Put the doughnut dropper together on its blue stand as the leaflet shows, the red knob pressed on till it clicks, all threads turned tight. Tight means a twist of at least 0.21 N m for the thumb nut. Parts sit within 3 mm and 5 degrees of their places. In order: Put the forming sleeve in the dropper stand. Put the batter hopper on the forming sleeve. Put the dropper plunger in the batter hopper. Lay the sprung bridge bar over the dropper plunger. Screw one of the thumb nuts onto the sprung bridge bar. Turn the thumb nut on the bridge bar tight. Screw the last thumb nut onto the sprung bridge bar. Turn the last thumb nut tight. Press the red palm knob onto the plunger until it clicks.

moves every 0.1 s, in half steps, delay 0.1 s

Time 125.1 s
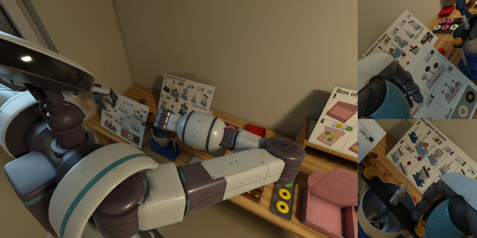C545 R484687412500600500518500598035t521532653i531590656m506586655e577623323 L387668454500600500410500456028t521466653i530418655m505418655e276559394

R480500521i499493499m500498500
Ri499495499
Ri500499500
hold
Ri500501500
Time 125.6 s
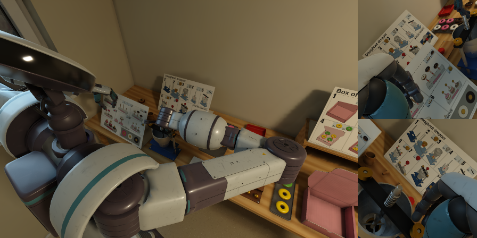C545 R481687415500600500518500598031t521532653i530583655m506584655e575623327 L386668454500600500410500456028t521466653i530418655m505418655e276559394

hold
R501502502
R501502502
hold
hold
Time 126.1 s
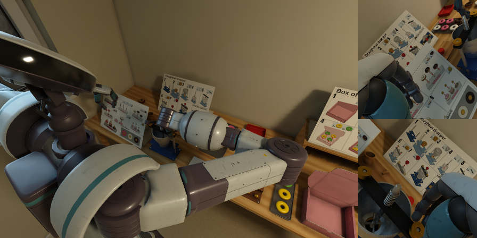C545 R482687415500600500519500598031t521532653i530584654m506584655e575623327 L387668454500600500410500456028t521466653i530418655m505418655e276559394

hold
R524500512
R540500525
R500500526m500501500e494496517
R445500518e475508562
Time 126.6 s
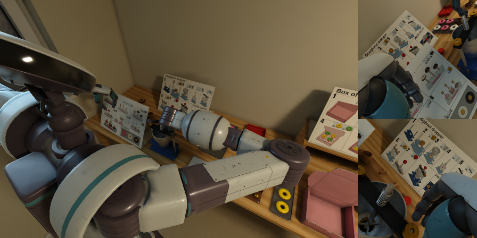C545 R487687417500600499519500598034t520529654i530584654m506584655e576622326 L387668454500600500410500456028t521466653i530418655m505418655e276559394

R426500489t504504500e475516555
R450500462t507508499e490516517
R517500456t502503499e518498454
R576500469e535482415
R582500506t499499500m499495498e525478438
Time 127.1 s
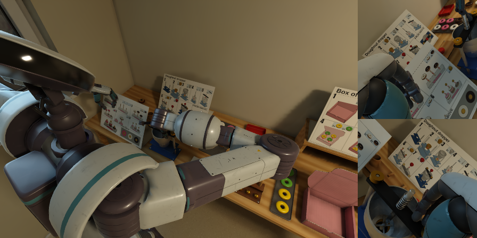C545 R482687412501600500518500598035t522532653i530587655m506588656e576623324 L386668455500600499410500456028t521466653i530418655m505418655e276559394

R541502537m500495499e503490497
R478500548m500499500e482502552
R431502532e471514577
R423500492e475518555
R452498461t506508500e490514517
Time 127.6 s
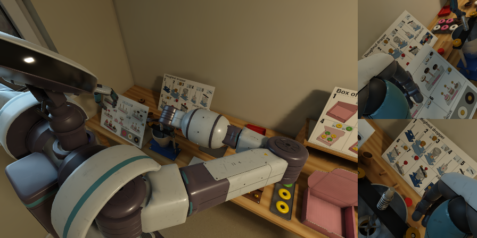C545 R477687418500600499518501598035t520529653i530584655m506584655e573624333 L387668455500600500410499456028t521466653i530418655m505418655e276559394

R521500451e518498454
R577502467t500501500e534484413
R581500508e525480438
R542502539m500494498e502488495
R478500548i500496499m500499499e483502550
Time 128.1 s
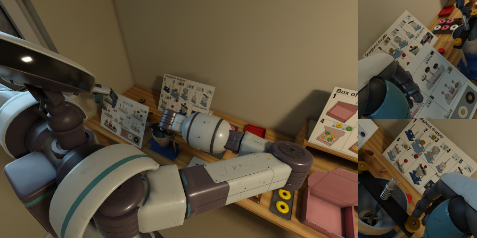C545 R488687415500600500518500598032t521532653i530585655m506584654e577621323 L387668454500600500410500456028t521466653i530418655m505418655e276559394

R432498530i500499500e471514577
R425500490e476518557
R449498460t510508500m500500501e490514519
R520498453e516496455
R576502469t501501500e534484413
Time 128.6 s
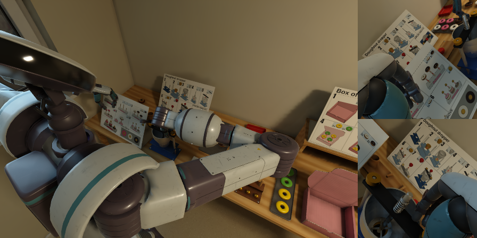C545 R475687414500600500518500598033t522531653i530584655m506586655e574624330 L386668455500600500410500456028t521466653i530418655m505418655e276559394

R580504506t499500500m499494498e525482438
R542502539m500494498e502488495
R480498547m500499499e482502551
R433498531e471512577
R423502490m500501500e476520557
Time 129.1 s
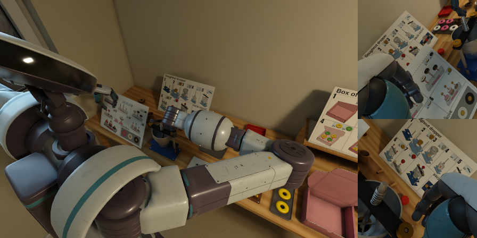C545 R484687418500600499518501598037t516526654i530584655m506583654e574622330 L387668454499600500410499456028t521466653i530418655m505418655e277559394

R452498461t507509499e490514517
R522500452e517498452
R578502469t501501500e534484413
R580502506e525480438
R542502539t499499500m500495499e503488497
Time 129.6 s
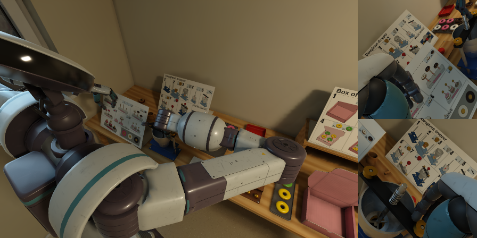C545 R486687413500600500518500598033t522532653i530587655m506585654e577621322 L387668454500600500410500456028t521466653i530418655m505418655e276559394

R478500548m500499500e482502551
R430500530e471514577
R423500492t503502500e476518557
R451500459t508509500e490516517
R522498452t502503500e517498452
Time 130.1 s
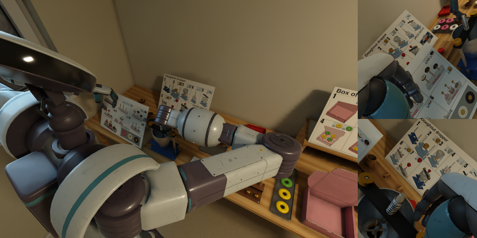C545 R475687415500600499518500598033t521531653i530584655m506584654e573624333 L386668455500600499410500456028t521466653i530418655m505418655e276559394

R578500469e534482413
R580502506e525480438
R542502539m500495499e503490497
R478500548m500499500e482502551
R430500530e471514577
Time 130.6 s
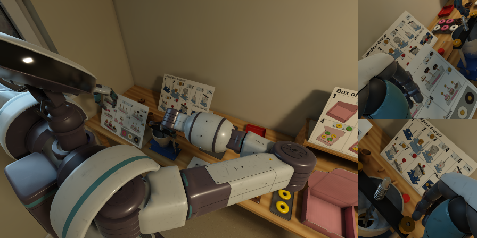C545 R488687416500600500519500598032t522532653i530584655m506584654e576621326 L387668454499600500410500456028t521466653i530418655m505418655e277559394

R425500491e476518557
R452500461t507509499e490514519
R522498452t502503500e518496454
R578498469t500501500e533482411
R580502506t499500500e524482436
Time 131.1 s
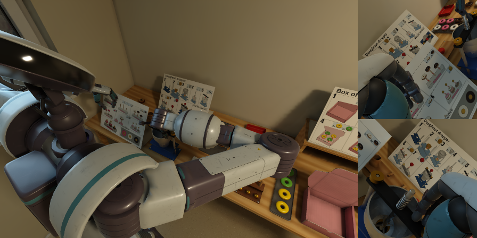C545 R480687413501600500518500598035t522532653i530584655m506591656e576622325 L386668455500600500410500456028t521466653i530418655m505418655e276559394

R540502540m500495498e503488497
R478502548m500499499e482502552
R430500530e471514577
R425500490m500501501e475520555
R452498461t508509500e490514517
